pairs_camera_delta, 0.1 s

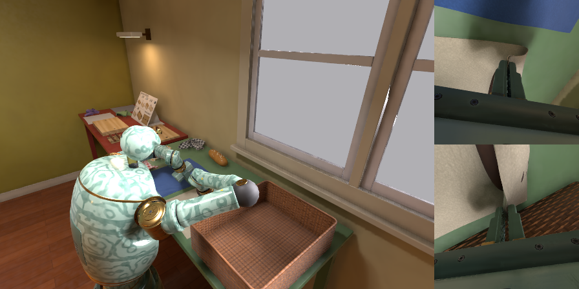R 9 299 1128, 42 73 54, 71 -64 31, 8. L -145 214 1311, 39 71 59, 70 -64 31, 2. Base. Camera 819, 0 -90 -43

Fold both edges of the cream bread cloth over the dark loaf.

R: position x=-2 y=+7 z=+1 rotation rx=+0.8 ry=+0.3 rz=-0.6 grip=-1 | L: position x=-2 y=+8 z=+1 rotation rx=+0.9 ry=+0.4 rz=-0.9 grip=-2 | base forward=+0 left=+0 turn_left=+0.0
